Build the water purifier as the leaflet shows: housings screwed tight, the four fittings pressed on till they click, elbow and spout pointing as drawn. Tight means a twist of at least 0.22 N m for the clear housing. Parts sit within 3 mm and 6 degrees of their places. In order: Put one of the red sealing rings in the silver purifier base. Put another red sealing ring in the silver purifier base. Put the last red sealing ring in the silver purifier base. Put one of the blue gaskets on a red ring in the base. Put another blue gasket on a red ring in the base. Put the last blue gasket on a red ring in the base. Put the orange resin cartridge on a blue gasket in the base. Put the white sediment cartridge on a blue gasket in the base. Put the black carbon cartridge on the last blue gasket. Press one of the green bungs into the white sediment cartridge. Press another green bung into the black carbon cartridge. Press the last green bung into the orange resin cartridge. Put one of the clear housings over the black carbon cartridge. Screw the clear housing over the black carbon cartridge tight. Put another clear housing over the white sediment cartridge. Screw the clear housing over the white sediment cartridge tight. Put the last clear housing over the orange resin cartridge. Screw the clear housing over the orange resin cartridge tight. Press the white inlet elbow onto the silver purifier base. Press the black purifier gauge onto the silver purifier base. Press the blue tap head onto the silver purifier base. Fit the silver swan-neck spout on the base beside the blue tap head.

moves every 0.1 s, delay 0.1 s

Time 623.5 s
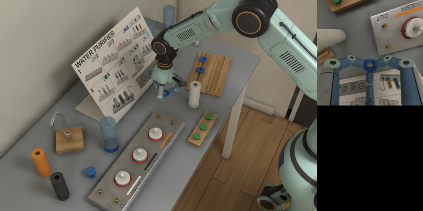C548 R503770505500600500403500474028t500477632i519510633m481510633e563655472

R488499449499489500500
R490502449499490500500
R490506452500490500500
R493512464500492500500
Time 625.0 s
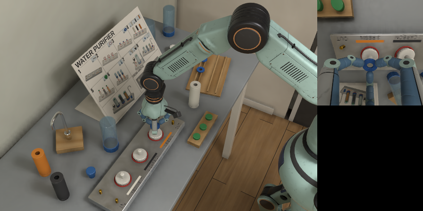C548 R495775472500600500413500451028t500477632i519510633m481510633e557655456

R501508500
R500505500
R500506500
R500508500
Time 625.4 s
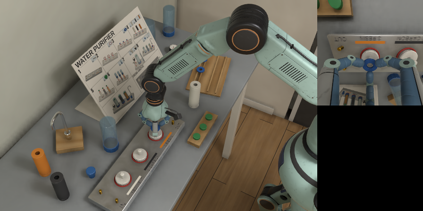C548 R495778472500600500413500450028t500477632i519510633m481510633e556656457

R500508500
R500508500t500501499i498498498m503499498
R500508500
R500508500
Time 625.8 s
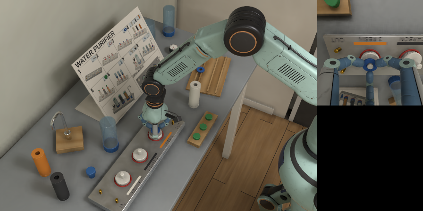C548 R495781472500600500413500450028t500476632i519510633m481510633e555658457

Ri497499499
hold
R500500500
hold
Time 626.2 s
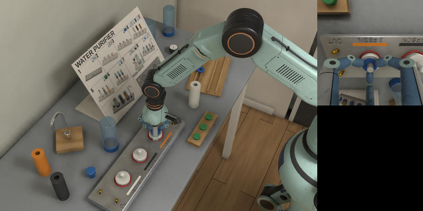C548 R495783472500600500413500450029t500476632i520510632m481510632e554660457

Rt500501500i498499499m502499499
Ri499500500m501500500
Rt500499500i501501500m499501500
Rt500496500i503502500m497502500
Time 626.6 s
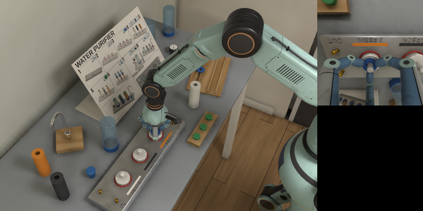C548 R495784472500600500413500450029t500476632i520510633m481510633e554660457

Rt500494500i505503500m495503500
Rt500494500i507504500m493504500
Ri505504500
hold
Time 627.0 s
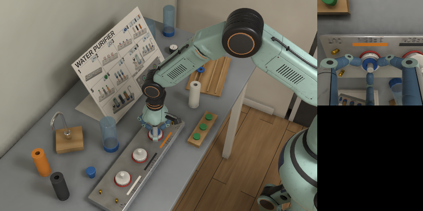C548 R495784472500600500413500450039t500471632i524513633m477513633e554660457

hold
hold
R500488500
R501477502501501500500
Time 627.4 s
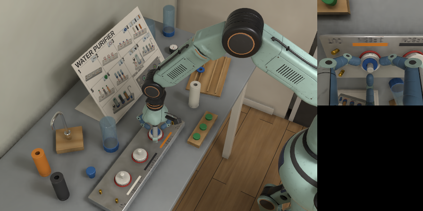C548 R495783472500600500413500450045t500469632i527515633m473515633e554660457

R503475512500503500500
R506479524500505500500
R507486537500507500500
R510493546500509499500
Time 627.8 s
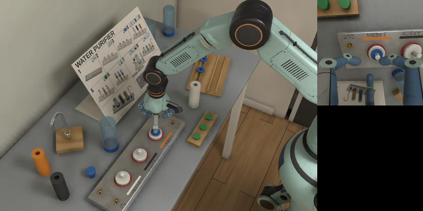C548 R497773479499600500411499455046t500469632i527515633m473515633e559654459

R511497550500510500500
R511499550500511500500
R512500549500511500500
R514500549500511500500
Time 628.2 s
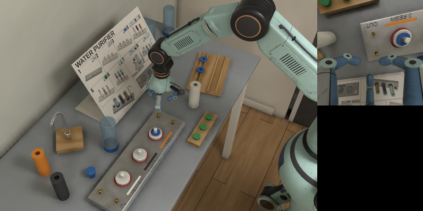C548 R501772500500600500405499470046t500469632i527515633m473515633e562655469

R516500548501512500500
R519501546501512500500
R523500545500512500500
R525499544500512500500
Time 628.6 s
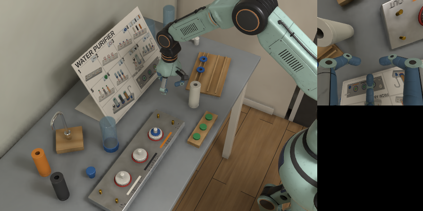C548 R509772521499600500401499487046t500469632i527515633m473515633e565658479

R527500543501512500500
R529500541501512500500
R532500539500512499500
R534501537500511499500
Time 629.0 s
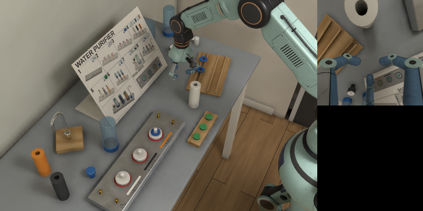C548 R521772540499600500400499506046t500469632i527515633m473515633e571660489

R534503536501511500500
R534505536501511500500
R533512534500510500500
R529519529500508500500
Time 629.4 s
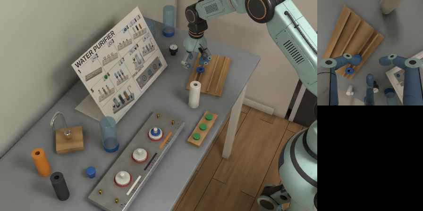C548 R536773556499600500402499522046t500469632i527515633m473515633e578662497

R520522520501506500500
R511521511501505500500
R504514504
hold
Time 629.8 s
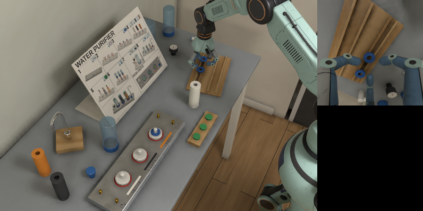C548 R544782564499600500405499531046t500469632i527515633m473515633e581668504

hold
hold
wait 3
R501505500
R501511500
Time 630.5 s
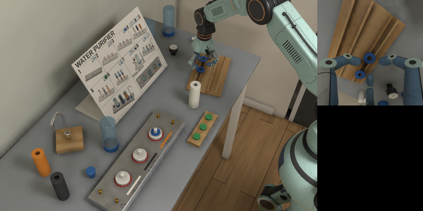C548 R544783564499600500405499531046t500469632i527515633m473515633e581669505

R501513500500500499500
R500512500
R500513500
R501512500499501500500
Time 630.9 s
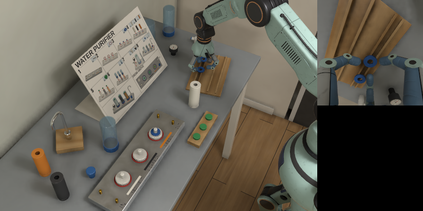C548 R544788564500600500405500531046t500469632i527515633m473515633e580672506

R501507500
R500502500500500500500
hold
hold
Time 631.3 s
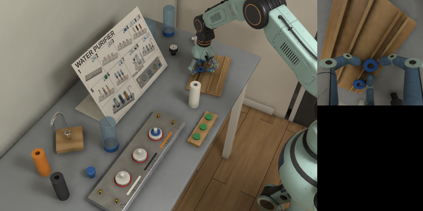C548 R544791564500600500405500531046t500469632i527515633m473515633e580675507

Rt500505500i495497500m505497500
Rt500511500i489494500m511494500
Rt500511500
Rt500502500i498499499m502499499
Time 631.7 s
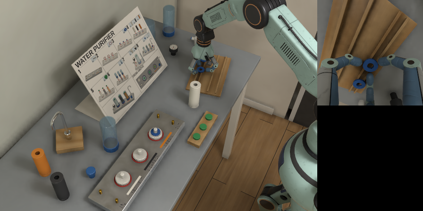C548 R544791564500600500405500531036t500474632i523513633m477513633e580675507

Rt500501499i498499498m502499498
Ri498499497m502499497
Rt500503499i497498498m503498498
hold
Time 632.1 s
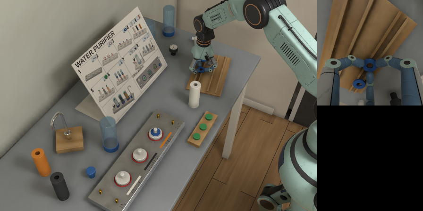C548 R544791564500600500405500531029t500477632i520511632m481511632e580675507

hold
R498486496500499500500
R495473491500497500500
R488467478500495500500
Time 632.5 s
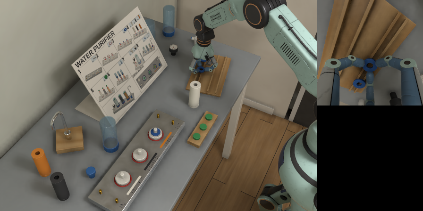C548 R544789563500600500405500531029t500477633i520511632m481511632e580673506

R481469466500493500500
R476472459500492500500
R475476457499492500500
R476477456499491499500
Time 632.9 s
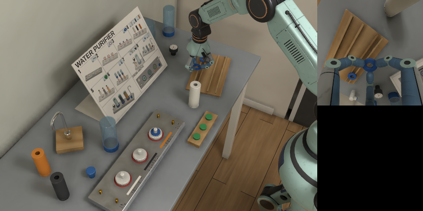C548 R537775550500600501402500521029t500477633i520511632m481511632e578660496

R476478456500491499500
R475479456500490500500
R475480455499490500500
R475483455499490500500
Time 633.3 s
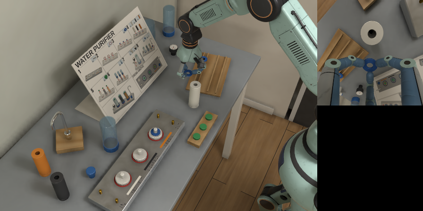C548 R526766530500600501400500507029t500477633i520511632m481511632e575650483

R474486454499490500500
R473489453499490500500
R474492453499489500500
R474496452499489500500
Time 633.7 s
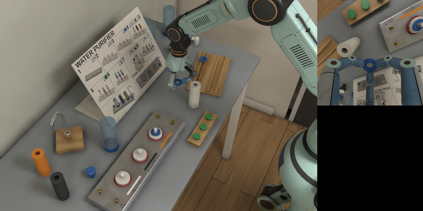C548 R515759510500600501400501492029t500477633i520511632m481511632e573645472

R474500452499490500500
R473503452499490500500
R474506453499490500500
R474509453500490501500
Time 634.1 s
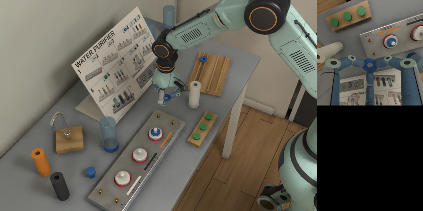C548 R503759489501600500403501476029t500477633i520511632m481511632e567646462

R474511453500490501500
R475512453499491500500
R475513453499492500500
R475516454500492501500
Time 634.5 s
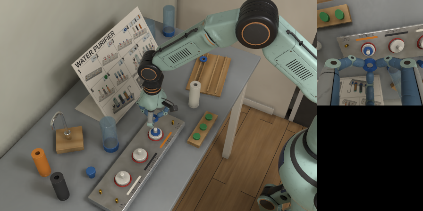C548 R492763468501600500407501462029t500477633i520511632m481511632e560650453

R477519457500492501500
R483522469499494500500
R490522482499496500500
R495514492
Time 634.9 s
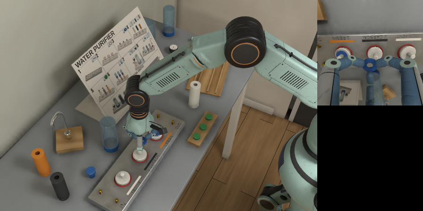C548 R483771450501600500412501452029t500477633i520511632m481511632e552659445

R499504498500499501500t500503498i497499499m503499499
hold
R500500500
hold
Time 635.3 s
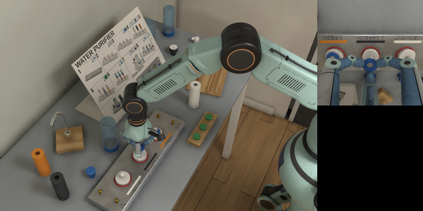C548 R481775448501600500413501450029t500478632i520511632m481511632e550661444

hold
hold
hold
R501504499
R501507499499500500500
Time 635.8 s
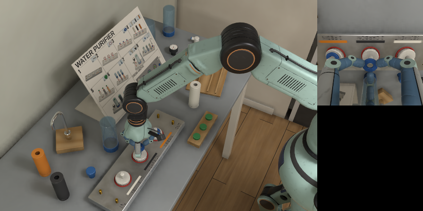C548 R481775448500600500413500450029t500478632i520512632m481512632e550662444

R500506499
R500504500
R500506500
R500508500
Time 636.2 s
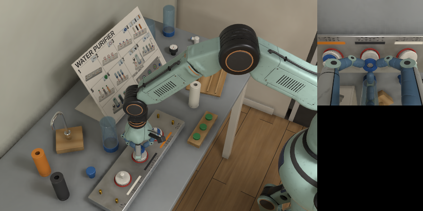C548 R481778448501600499413500450029t500478632i520512632m481512632e550663444

R500508500
R500508500
R500508500
R500508500
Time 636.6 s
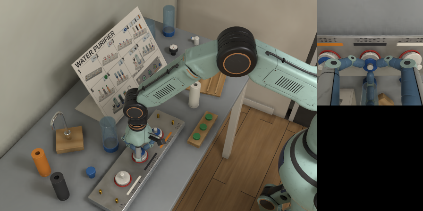C548 R481782448501600499413500450029t500478632i520512632m481512632e548665444

R500505500
hold
hold
Rt500502499i497499499m502498499
Rt500501500i499500500m501499500
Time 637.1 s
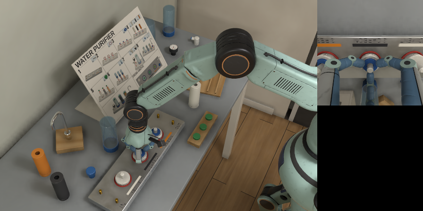C548 R481783448501600499413500450029t500478632i520512632m481512632e548666444

Rt500499500i501501500m499501500
Rt500496500i503502500m497502500
Rt500494500i505503500m495503500
Rt500493500i506503500m494503500
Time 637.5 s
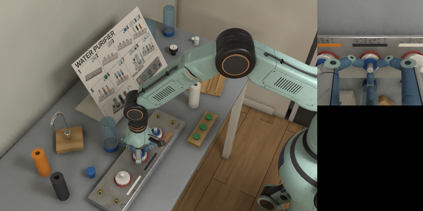C548 R481783448501600499413500450033t500476632i521513633m479513632e548666444

Rt500495500i505502500
Rm497501500
hold
Rt500499501
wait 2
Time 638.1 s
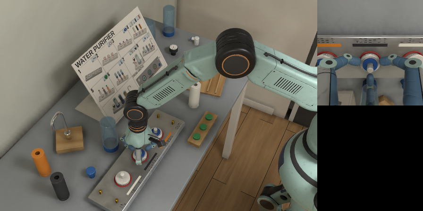C548 R481783448501600499413500450045t500469633i527515633m474515633e548666444

R500489500
R501477503500502500500
R506470513500506500500
R513471524500510499500
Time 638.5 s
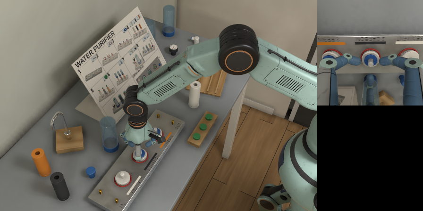C548 R482777449500600499412500452045t500469633i527515633m474515633e549663445

R518476535500512499500
R520481541500514500500
R522484544500515500500
R523486545500516500500
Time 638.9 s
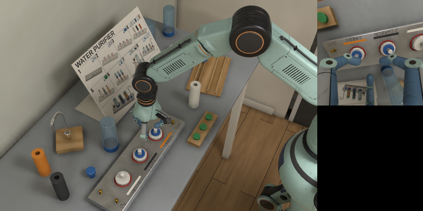C548 R490767464500600499405500470045t500469633i527515633m474515633e557654451

R523487546500517499500
R523487545500517499500
R522488544501518499500
R522489544501518500500
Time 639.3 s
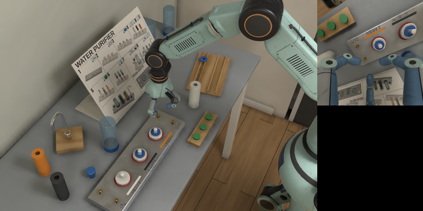C548 R500761484500600499400500496045t500469633i527515633m474515633e564648460

R522492543500518500500
R522494543500518500500
R522497543501517499500
R522498543501517499500
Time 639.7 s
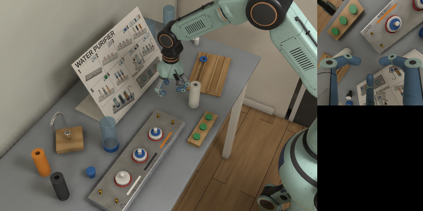C548 R510758504499600499403500523045t500469633i527515633m474515633e570645468

R521500542500518500500
R522503542500518500500
R522505542501518499500
R521506543501518499500
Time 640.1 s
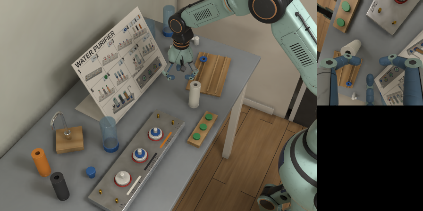C548 R519758522500600499412500548045t500469633i527515633m474515633e574647477

R522509543501518500500
R522511543501518500500
R522512543500517500500
R522514543500517500500
